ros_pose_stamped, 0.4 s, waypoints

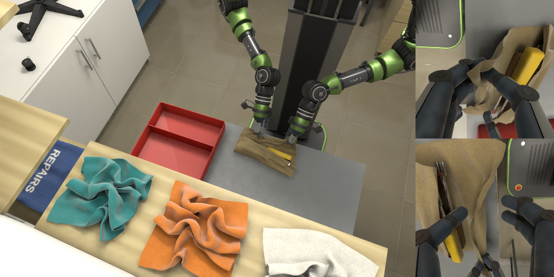R 294 -92 47, 15 11 -98, -99 2 -15, 43, tips 0 -31 145, 12 29 147, -12 30 147. L 306 30 55, 13 -15 -98, 99 2 13, 0, tips 0 5 147, 12 -5 147, -12 -4 148. Base. Camera 951 33 1183, -42 -24 -88, -38 92 -8
right_pose: {position: {x: 0.2942, y: -0.0925, z: 0.0473}, orientation: {x: -0.701, y: 0.707, z: -0.016, w: 0.092}}
right_gripper: {position: 0.0434}
right_thumb: {thumb_x: 0.0000, thumb_y: -0.0310, thumb_z: 0.1453}
right_index: {index_x: 0.0115, index_y: 0.0295, index_z: 0.1467}
right_middle: {middle_x: -0.0115, middle_y: 0.0296, middle_z: 0.1468}
left_pose: {position: {x: 0.3061, y: 0.0297, z: 0.0551}, orientation: {x: 0.701, y: 0.707, z: -0.007, w: 0.100}}
left_gripper: {position: 0.0000}
left_thumb: {thumb_x: 0.0000, thumb_y: 0.0050, thumb_z: 0.1469}
left_index: {index_x: 0.0115, index_y: -0.0053, index_z: 0.1471}
left_middle: {middle_x: -0.0115, middle_y: -0.0043, middle_z: 0.1484}
base: {forward: 0.0000, left: 0.0000, turn_left: 0.000}

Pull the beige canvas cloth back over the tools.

right_pose: {position: {x: 0.2978, y: -0.0931, z: 0.0596}, orientation: {x: -0.705, y: 0.706, z: 0.015, w: 0.070}}
right_gripper: {position: 0.0426}
right_thumb: {thumb_x: 0.0000, thumb_y: -0.0303, thumb_z: 0.1450}
right_index: {index_x: 0.0115, index_y: 0.0299, index_z: 0.1468}
right_middle: {middle_x: -0.0115, middle_y: 0.0300, middle_z: 0.1469}
left_pose: {position: {x: 0.3130, y: 0.0307, z: 0.0708}, orientation: {x: 0.701, y: 0.707, z: -0.034, w: 0.089}}
left_thumb: {thumb_x: 0.0000, thumb_y: -0.0073, thumb_z: 0.1412}
left_index: {index_x: 0.0115, index_y: 0.0027, index_z: 0.1432}
left_middle: {middle_x: -0.0115, middle_y: 0.0070, middle_z: 0.1436}
base: {forward: -0.0003, left: 0.0000, turn_left: 0.000}
